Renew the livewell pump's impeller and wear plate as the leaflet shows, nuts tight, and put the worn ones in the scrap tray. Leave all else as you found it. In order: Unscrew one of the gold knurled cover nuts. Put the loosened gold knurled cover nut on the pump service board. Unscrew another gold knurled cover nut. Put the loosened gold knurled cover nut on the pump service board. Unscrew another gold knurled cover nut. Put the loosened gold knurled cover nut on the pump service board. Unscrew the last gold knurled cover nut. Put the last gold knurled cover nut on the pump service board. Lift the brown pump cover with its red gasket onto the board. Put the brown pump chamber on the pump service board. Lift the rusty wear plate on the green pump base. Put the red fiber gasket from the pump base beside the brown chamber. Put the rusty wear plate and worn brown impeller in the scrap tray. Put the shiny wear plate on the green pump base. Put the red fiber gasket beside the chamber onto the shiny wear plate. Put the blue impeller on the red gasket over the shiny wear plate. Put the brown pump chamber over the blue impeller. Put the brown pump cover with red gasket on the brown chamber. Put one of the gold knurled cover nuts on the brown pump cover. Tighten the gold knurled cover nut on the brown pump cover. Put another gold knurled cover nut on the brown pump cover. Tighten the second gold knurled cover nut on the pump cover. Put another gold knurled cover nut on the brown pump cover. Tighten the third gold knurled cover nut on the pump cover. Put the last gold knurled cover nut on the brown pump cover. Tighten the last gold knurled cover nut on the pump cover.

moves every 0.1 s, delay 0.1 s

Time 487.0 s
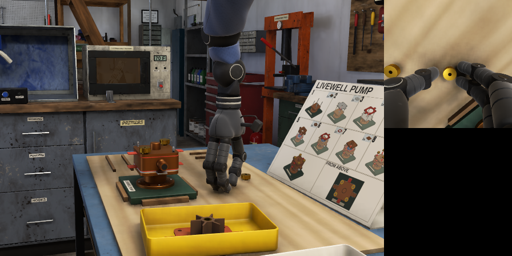C509 R521576512500600500445500416031t500472677i515526678m485526678e529427421

Rm500501500
hold
Rt500504500i500496500m500496500
Rt500505500i500495500e503507498
R498500500t500505500i500495500m500495500e506512496
Rt500505500i500495500m500495500e507514495
Rt500505500i500495500m500495500
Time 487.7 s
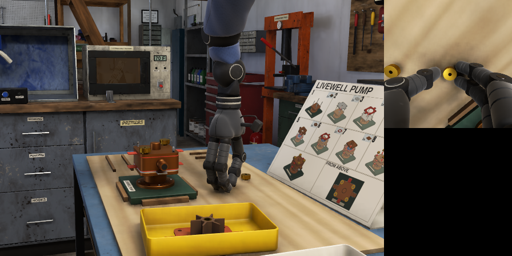C509 R521576512500600500445500417022t500477677i515521678m485522678e530430420

Rt500501500i500499500m500499500e503509498
Rt500504499i500498499m500498499
Rt500504499i500498499m500498499
hold
hold
R498499499
